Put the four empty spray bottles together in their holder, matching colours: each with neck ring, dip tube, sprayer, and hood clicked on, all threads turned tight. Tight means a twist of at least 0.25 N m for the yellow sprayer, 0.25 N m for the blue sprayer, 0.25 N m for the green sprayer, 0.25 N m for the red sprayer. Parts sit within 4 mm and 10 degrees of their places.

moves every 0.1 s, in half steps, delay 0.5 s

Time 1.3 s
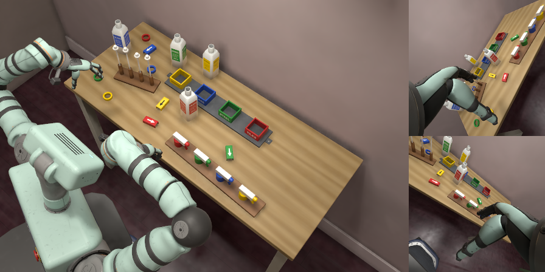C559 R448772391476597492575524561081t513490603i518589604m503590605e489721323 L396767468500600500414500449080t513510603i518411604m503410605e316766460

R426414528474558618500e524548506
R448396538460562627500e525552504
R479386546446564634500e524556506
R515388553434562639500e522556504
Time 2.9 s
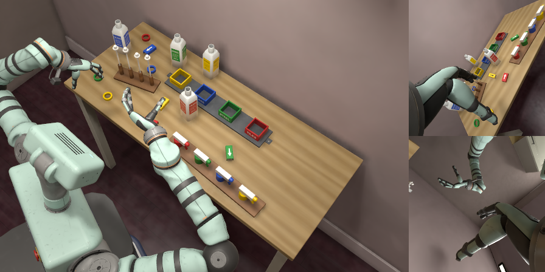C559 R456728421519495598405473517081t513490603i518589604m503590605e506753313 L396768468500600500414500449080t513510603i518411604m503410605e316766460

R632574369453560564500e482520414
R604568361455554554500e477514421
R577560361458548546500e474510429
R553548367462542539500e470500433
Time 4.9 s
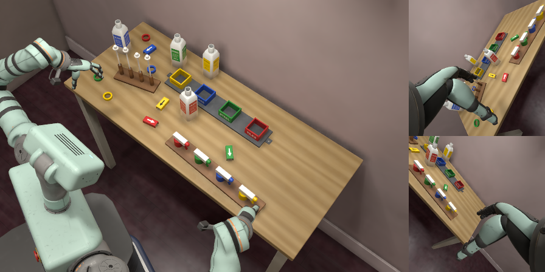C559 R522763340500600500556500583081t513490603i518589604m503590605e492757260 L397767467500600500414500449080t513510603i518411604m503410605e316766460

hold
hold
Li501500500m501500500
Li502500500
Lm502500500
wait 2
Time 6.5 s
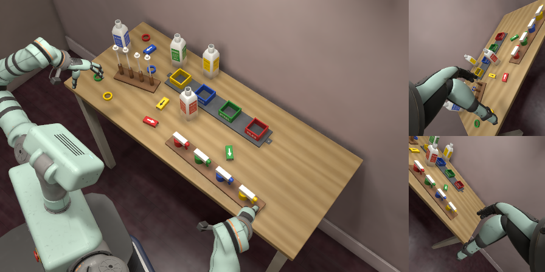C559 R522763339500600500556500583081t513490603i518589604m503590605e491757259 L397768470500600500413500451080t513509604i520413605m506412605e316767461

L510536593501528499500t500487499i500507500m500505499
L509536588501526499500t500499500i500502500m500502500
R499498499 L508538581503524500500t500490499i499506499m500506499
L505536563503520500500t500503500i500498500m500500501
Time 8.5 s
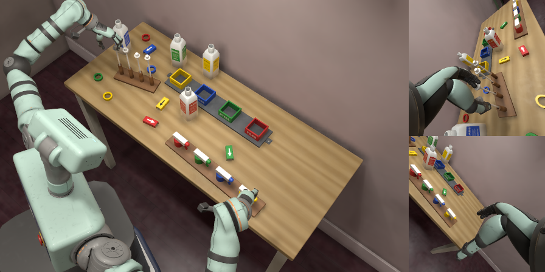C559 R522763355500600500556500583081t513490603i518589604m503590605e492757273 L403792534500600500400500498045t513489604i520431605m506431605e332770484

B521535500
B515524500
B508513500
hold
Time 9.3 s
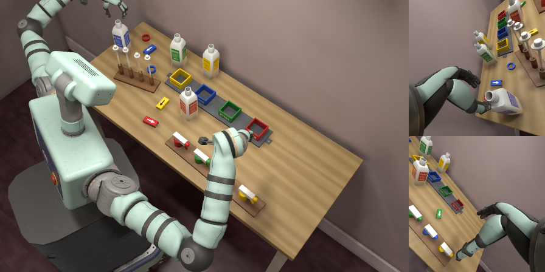C559 R522763399500600499556500583081t513490603i518589604m503590605e491757316 L403793578500600500400500498045t513489604i520431605m506431605e331770528

hold
hold
hold
hold
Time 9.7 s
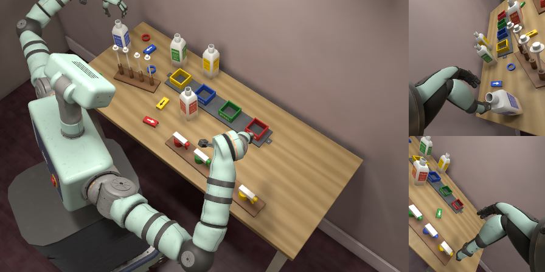C559 R522763397500600500556500583081t513490603i518589604m503590605e491756317 L403792576500600501400500498045t513489604i520431605m506431605e331770529

hold
L497522497t500495500i500505500m500505500
L499546496
L499546496t500499500i500501500m500501500
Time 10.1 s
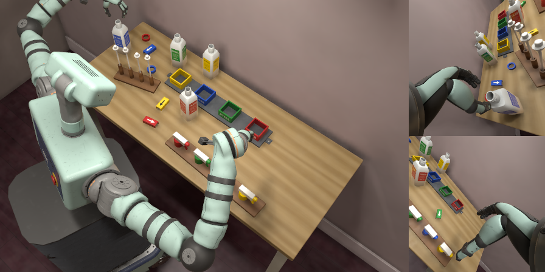C559 R522763398500600500556500583081t513490603i518589604m503590605e491757318 L403792577500600500400500498045t513489604i520431605m506431605e332770529

L497534497t501487498i500506499m500506499
L497524497t500499500i500502500m500501500
L499512496t500490498i500506499m500506499
L500504497t499505500i500499500m500499500
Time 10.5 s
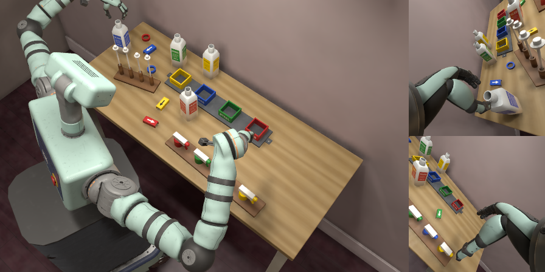C559 R522763398500600500556500583081t513490603i518589604m503590605e491757318 L403796577500600500400500498040t513487604i520434605m506434605e331771529

hold
Lt500506501
L497496497
hold
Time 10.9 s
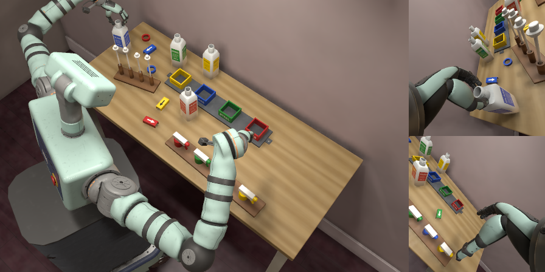C559 R522763398500600500556500583081t513490603i518589604m503590605e491757318 L403804577500600500400500498030t513481604i520438605m506438605e330776529

hold
hold
hold
hold
L497494497
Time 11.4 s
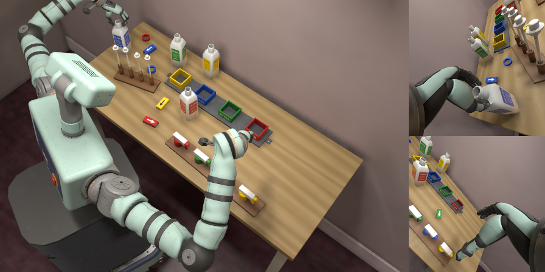C559 R522763398500600500556500583081t513490603i518589604m503590605e491757318 L403804577500600500400500498034t513485604i520437605m506437605e330776528

L497492497
hold
L499496496
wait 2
Le508524503
Le519552507
L499496499e528564507
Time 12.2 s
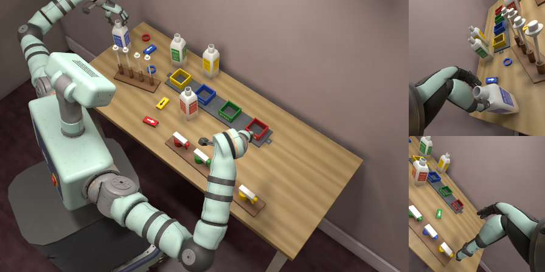C559 R522763398500600500556500583081t513490603i518589604m503590605e491757318 L403804576500600500400500498035t513485604i520437605m506437605e330776528

Le535564506
Le539560505
hold
hold
hold
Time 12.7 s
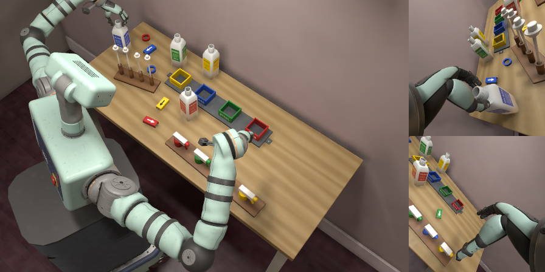C559 R522763398500600500556500583081t513490603i518589604m503590605e492757318 L403804576500600500400500498035t513485604i520437605m506437605e331782529

Lt500496500i500503500m500503500
Lt500490500i500509500m500509500
Lt500488500i500511500m500511500
L500496497t500497500i500501500m500501500
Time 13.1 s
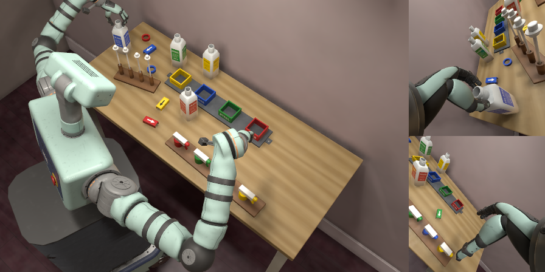C559 R522763398500600500556500583081t513490603i518589604m503590605e491757318 L403804576500600500400500498035t513485604i520437605m506437605e338793530

Lt501493498i500501499m500502499
Lt501486495i499503498m499505497
Lt501486495i499506498m499507497
Lt501487496i499507498m500509497
Lt500488497
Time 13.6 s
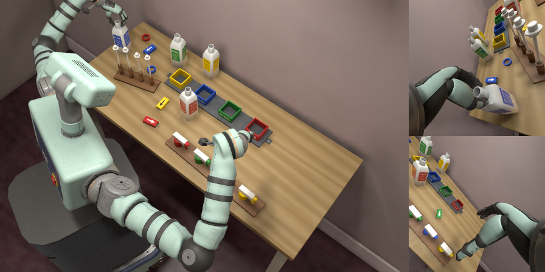C559 R522763398500600500556500583081t513490603i518589604m503590605e491757318 L403804576500600500400500498020t513478605i520445605m506444605e338793530

Lt500489497i499506499
L499490499t500492498i499504499m500506498
L502474496500496500500i500503500
L509460489500492500500
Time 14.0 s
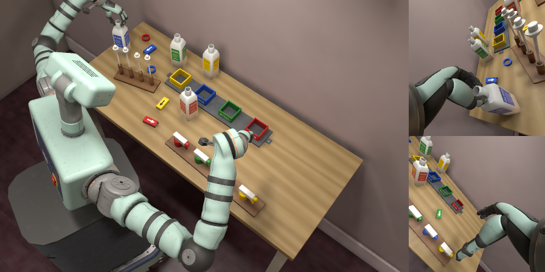C559 R522763398500600500556500583081t513490603i518589604m503590605e491757318 L403804576500600500400500498018t513474603i520445604m505443605e338793530

L525452477500486500500e504476507
L542450465500480500500e508476509
L556450455499476499500t500490497i499504499
L565448450500474497500t500488497i499505499m499507498
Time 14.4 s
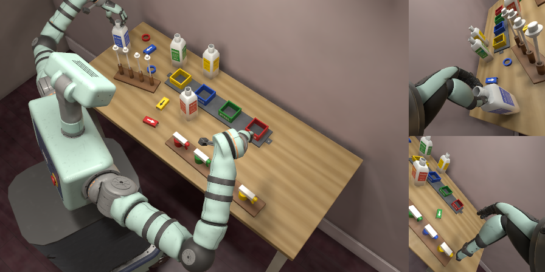C559 R522763398500600500556500583081t513490603i518589604m503590605e491757318 L403803576500600500400500498018t513476604i520446605m506444605e338793530

L571448444501472499500t500486496i499506498
L573448443500472500500m500508497
L574448442499472499500t500485496i499507498m500509497e528412510
L571452442500472497500e531400502
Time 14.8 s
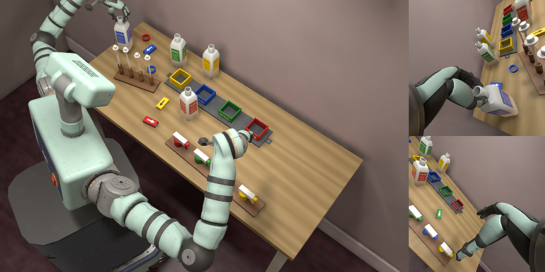C559 R522763398500600500556500583081t513490603i518589604m503590605e491757318 L409794572499600500401499488018t513476604i520445605m506444605e338787531

L561456451500474497500e538426504
L552460459499476496500e557480516
L559462455500476497500e583514527
L570468446499474499500
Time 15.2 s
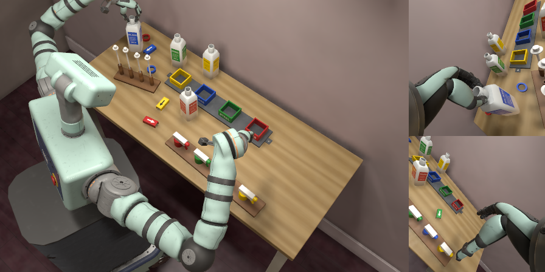C559 R522763398500600500556500583081t513490603i518589604m503590605e491757318 L424784561499600500405499467017t513475604i520446605m505444605e341773534

L578476441499472499500
L581486435501472499500
L580500434501472499500
L580514436500470497500
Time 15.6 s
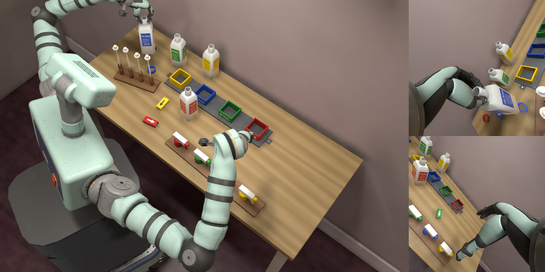C559 R522763398500600500556500583081t513490603i518589604m503590605e491757318 L438775550500600500414500449017t512475604i520447605m505444605e349758535

L579522438500470497500
L577524439500470497500
L576524440500470497500t502485495m500510496
L576524440499472499500
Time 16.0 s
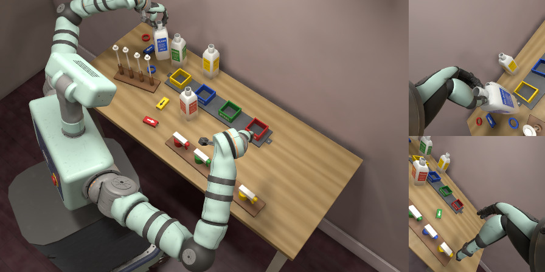C559 R522763398500600500556500583081t513490603i518589604m503590605e491757318 L455771538499600500426499432017t512475604i520447605m505444605e373759539

L574526442499472499500
L570528446500472497500
L556532455500476497500e574508450
L537536469499482499500
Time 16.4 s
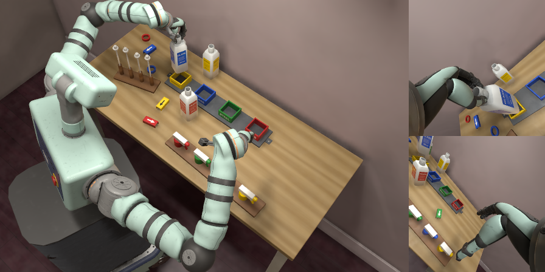C559 R522763398500600500556500583081t513490603i518589604m503590605e491757318 L473776524500600500444500417017t512475604i520447605m505444605e396756535

L518530484499488499500
L503514495
Lt502488496i499504499m499509497
Lt502490497i499503499m499507497
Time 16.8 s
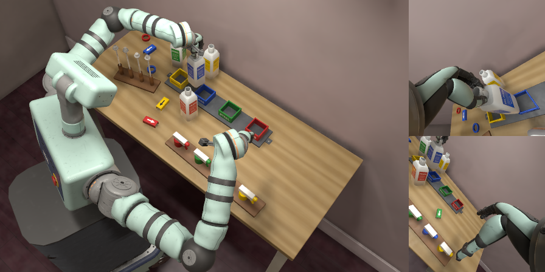C559 R522763398500600500556500583081t513490603i518589604m503590605e491757318 L490782511500600500463500407017t513475604i520447605m506444605e416752524

L497496500500500500500t501490497
hold
Lm500507498
hold
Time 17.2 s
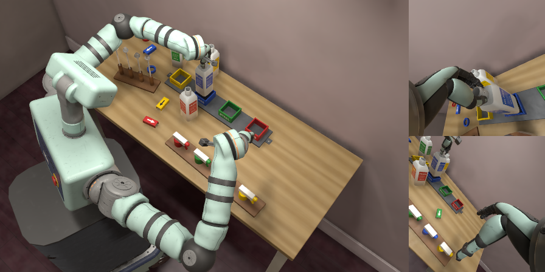C559 R522763398500600500556500583081t513490603i518589604m503590605e491757318 L496788507500600500472500404017t513475604i520447605m506444605e423754519

hold
hold
hold
L496498504
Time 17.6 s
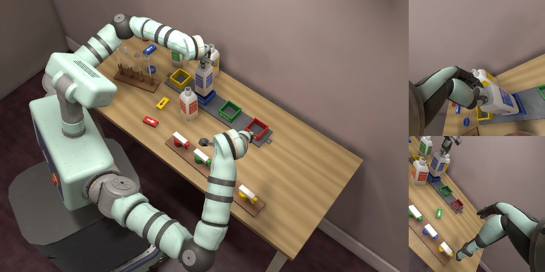C559 R522763398500600500556500583081t513490603i518589604m503590605e491757318 L496788507500600500472500404017t514476604i520446605m505444605e423754519

hold
L496496501
hold
hold
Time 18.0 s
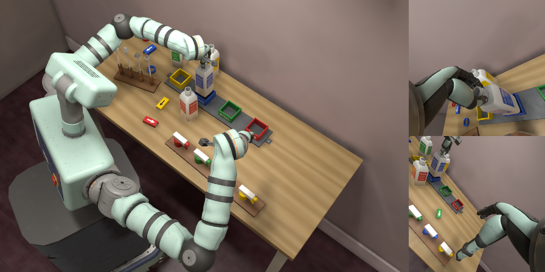C559 R522763398500600500556500583081t513490603i518589604m503590605e491757318 L496788507500600500472500404017t514475604i520446605m505444605e423754519

L499508501501500501500t499490497
L501518501
L500520500501500501500
L497520500
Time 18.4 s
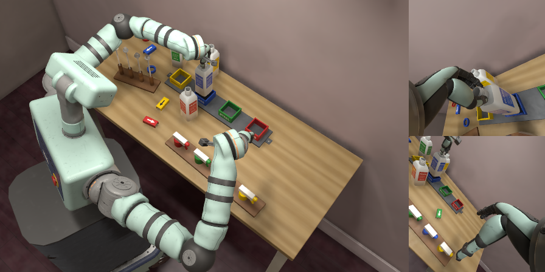C559 R522763398500600500556500583081t513490603i518589604m503590605e491757318 L496789507500600500472500404017t514475604i520446605m505444605e423754519

L496528501
L496532501
L497528500
L497522500
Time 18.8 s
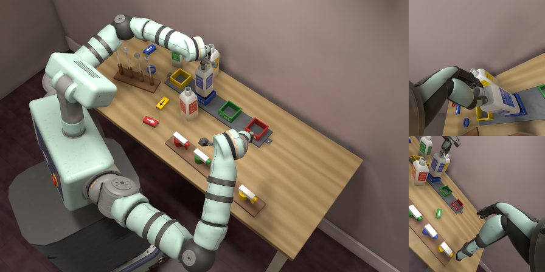C559 R522763398500600500556500583081t513490603i518589604m503590605e491757318 L496791507499600501472501404017t513476604i520446605m505444605e423755519

L497514500
L497508500
hold
Lt500489497m500508497
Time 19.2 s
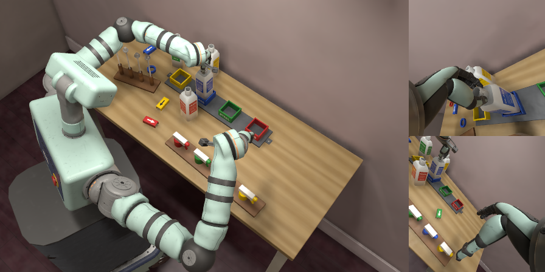C559 R522763398500600500556500583081t513490603i518589604m503590605e491757318 L496797508499600501472501404017t512476604i520446605m505444605e424759519

Lt500487497i499505499
Lt500486496m500509496
Lt500489497i499504499m500507497
L496500501t500496499i500501499m500502499
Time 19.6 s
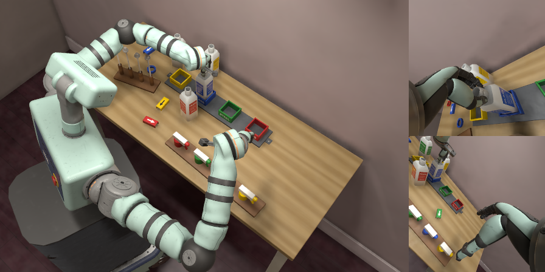C559 R522763398500600500556500583081t513490603i518589604m503590605e491757318 L497801507499600501472501404017t513476604i520446605m505444605e424761520

L496502501t500501500i500499500m500499500
Lt500501500i500498500m500499500e504516499
L497498500t500502500i500498500m500498500
L497494500t500502500i500497500m500498500
L497488500t500506500i500494500m500494500
L494472500500502500500t500511500i500489500m500490500
L496458501500506500500t500510500
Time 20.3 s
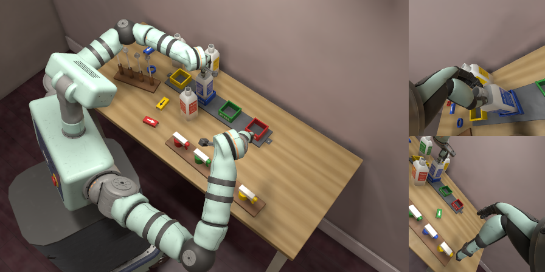C559 R522763398500600500556500583081t513490603i518589604m503590605e491757318 L496802508499600501472501404020t513477604i520445605m505443605e424761520

L498456504499518499500i500494500
L499460511499530499500
L499470523500536500500
L502480533500536500500i500499500
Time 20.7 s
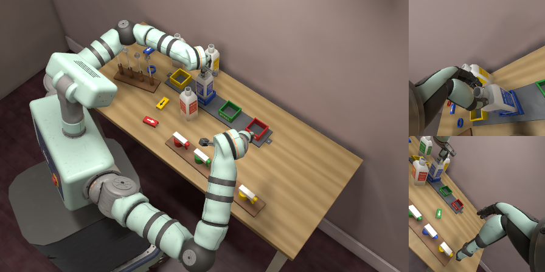C559 R522763398500600500556500583081t513490603i518589604m503590605e491757318 L497800508499600501472501404029t512481604i520440605m505438605e424762520

L504488537499536499500
L503494540499536499500
L505500541500536500500
L503502540500536500500
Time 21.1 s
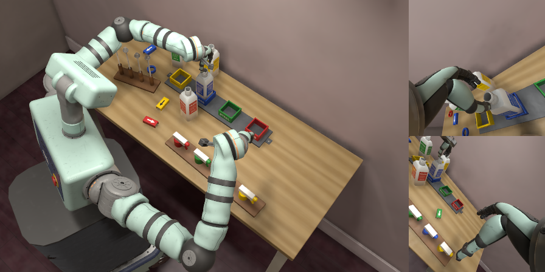C559 R522763398500600500556500583081t513490603i518589604m503590605e491757318 L497792509499600501456500410044t512489604i520433605m505432605e421760522

L503502540500536500500
L503502540500536500500
L503504540500536497500
L503504540500538497500
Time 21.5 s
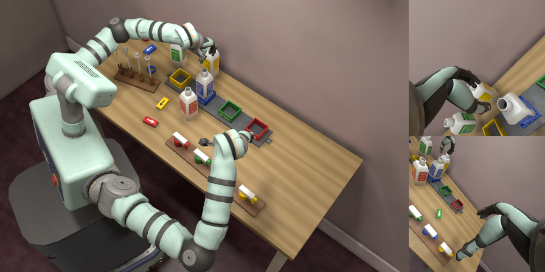C559 R522763398500600500556500583081t513490603i518589604m503590605e491757318 L498790517499600500433500425045t512489604i520432605m505432605e416766526

L503504540500538500500
L503506540500536500500
L505508539501536499500
L505510536501536499500
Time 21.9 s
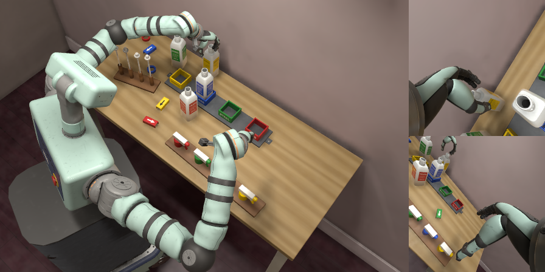C559 R522763398500600500556500583081t513490603i518589604m503590605e491757318 L500791526499600500416500446045t512489604i520432605m505432605e412771529

L504518531500536500500
L501522526500534500500
L499514514501520499500
hold
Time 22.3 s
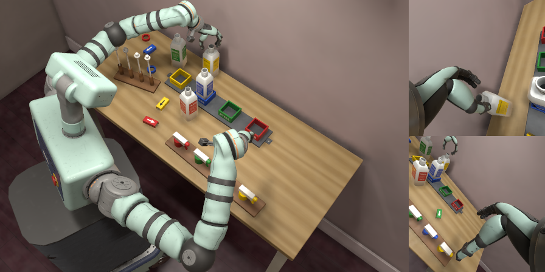C559 R522763398500600500556500583081t513490603i518589604m503590605e491757318 L501793535500600500404500472045t512489604i520432605m505432605e410775530

hold
L496496498500500500500
hold
hold
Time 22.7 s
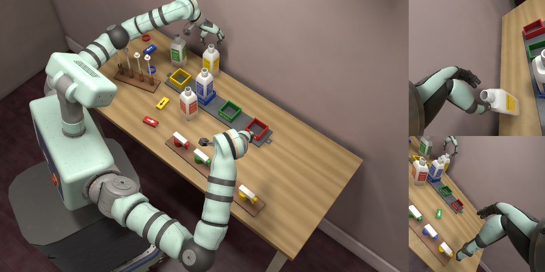C559 R522763398500600500556500583081t513490603i518589604m503590605e491757318 L503798542500600500400500497045t512489604i520432605m505432605e412777529

hold
L497516500t500495500i500505500m500505500
L496532498
L496530498t500498500i500501500m500501500
L497516500t501493499i500503500m500502499
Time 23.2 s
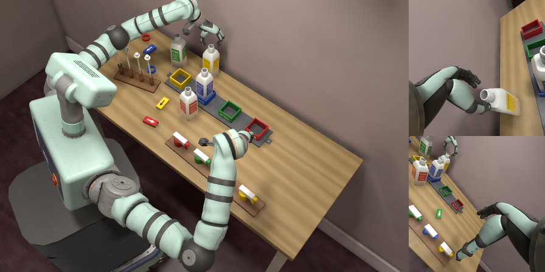C559 R522763398500600500556500583081t513490603i518589604m503590605e491757318 L503798542500600500400500498045t512489604i520432605m505432605e412778529

Lt500498500i500500501m500501500
L499498499t501493499i500504500m500504499
Lt500502500i500501500m500500501
hold
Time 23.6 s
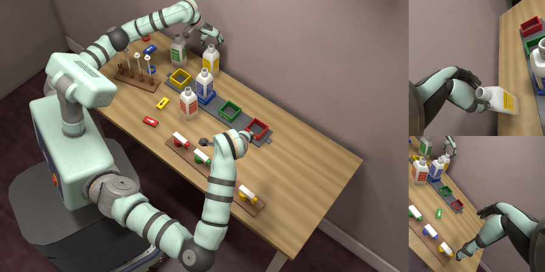C559 R522763398500600500556500583081t513490603i518589604m503590605e491757318 L503802542500600500400500498037t512486604i520436605m505436605e411780529

Li500499500
hold
hold
Lt500495500i500505500m500506499
